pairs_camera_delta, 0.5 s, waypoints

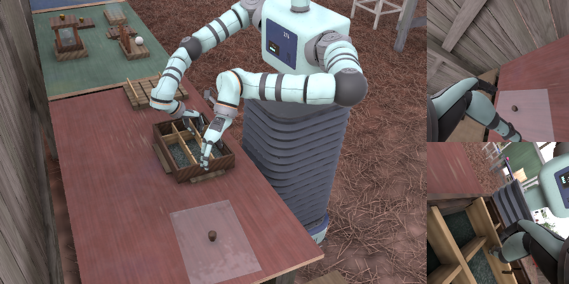R -66 -35 1463, 20 88 44, 84 -39 39, 0, tips 14 34 103, 17 46 105, 4 45 104. L -3 37 1078, 0 79 61, 45 -55 70, 81, tips 13 10 103, 18 -89 104, 3 -90 105. Base. Camera 922, 0 -79 -61

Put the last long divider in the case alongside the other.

R: position x=+0 y=+11 z=+6 rotation rx=+0.8 ry=-0.2 rz=+0.0 thumb thumb_x=+5 thumb_y=+36 thumb_z=-24 index index_x=-1 index_y=-25 index_z=-14 middle middle_x=+0 middle_y=-13 middle_z=-7 | L: position x=-1 y=+0 z=+0 rotation rx=+0.1 ry=+0.2 rz=+0.3 | base forward=+0 left=+1 turn_left=+0.0
